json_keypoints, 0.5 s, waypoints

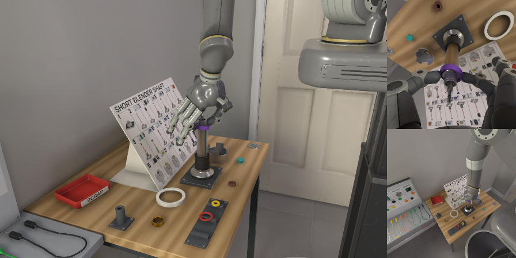R 441 27 962, 23 -21 -95, 60 80 -3, 39, tips 0 -34 155, 30 94 176, 0 29 158, -30 94 176. Base. Camera 139 885 1326, 33 -87 -38, -94 -35 -1
{"arm": {"points": [413.1, 52.8, 1076.3, 423.3, 3.6, 963.3, 458.6, 51.1, 961.3], "thumb": [0.0, -33.9, 155.0], "index": [30.3, 94.3, 176.3], "middle": [0.0, 28.6, 158.5], "ring": [-30.3, 94.4, 176.1]}, "base": [0.0, 0.0, 0.000]}

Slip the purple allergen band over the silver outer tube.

{"arm": {"points": [386.9, 73.1, 1021.6, 430.6, 8.0, 928.0, 457.7, 43.7, 926.5], "thumb": [0.0, -26.0, 154.9], "index": [30.3, 94.4, 176.2], "middle": [0.0, 15.8, 155.2], "ring": [-30.3, 95.0, 176.1]}, "base": [0.2, 0.0, 0.000]}
